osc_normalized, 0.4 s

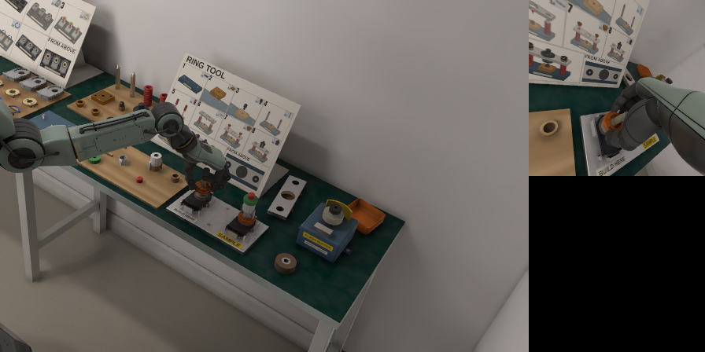R 765 -36 853, 0 0 -100, 98 -19 0, 40, tips 19 26 148, 31 85 149, 8 85 149, -13 51 67. Camera 172 -1151 1863, 46 65 -60, 87 -45 18

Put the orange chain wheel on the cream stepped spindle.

[0.001, 0.000, -0.063, 0.000, 0.000, 0.000, 0.57, -0.006, -0.003, 0.000, 0.000, 0.000, 0.000, 0.000, 0.000, 0.000, 0.000, 0.006, 0.000]
